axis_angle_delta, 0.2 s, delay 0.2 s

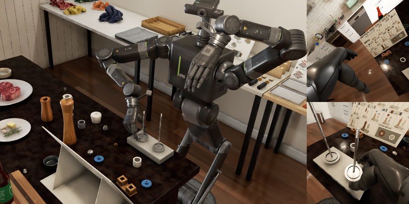R 362 -29 59, -15 48 -87, 95 30 0, 44, tips 15 6 125, 15 85 125, 6 44 74, -10 41 65, -21 39 59. L 398 278 491, 0 0 -100, -100 0 0, 96, tips 15 12 123, 21 -106 124, 4 -106 125, -13 -107 122, -28 -104 102. Base. Camera 1318 893 1056, -64 -57 -52, -69 72 7

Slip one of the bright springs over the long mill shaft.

right position: 0.1 -5.2 2.2; rotation: 0.00 -0.03 -1.00 5.3; gripper: 2.8; thumb: 0.1 1.2 0.0; index: 0.1 -1.3 0.0; middle: 0.0 0.0 0.1; ring: 0.0 0.0 0.1; little: 0.0 0.0 0.1
left position: 0.0 0.0 0.0; rotation: 0.87 -0.49 -0.02 0.1
base: 0.0 0.0 0.0
